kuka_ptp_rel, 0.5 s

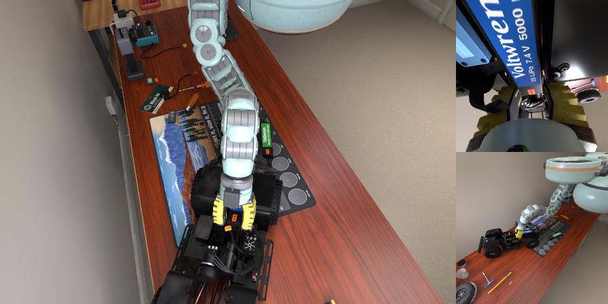R joints -65 15 -18 19 -37 -32 13, 351 503 126, 24 41 -88, -86 51 1, 38. Torso joints 567. Camera 423 814 792, -14 -60 -79, -95 30 -6

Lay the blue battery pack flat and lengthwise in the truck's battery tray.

GRIP(23.4)
